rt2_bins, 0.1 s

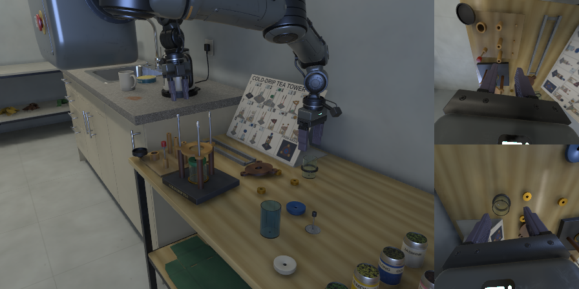R 615 -181 888, 0 1 -100, -99 -16 0, 71. L 352 220 1007, -1 -17 -99, 100 -9 0, 38. Base. Camera -192 -880 1312, 50 78 -38, 84 -55 -2

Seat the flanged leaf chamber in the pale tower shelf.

0 130 128 128 129 127 129 64 128 128 128 128 128 128 151 128 128 128
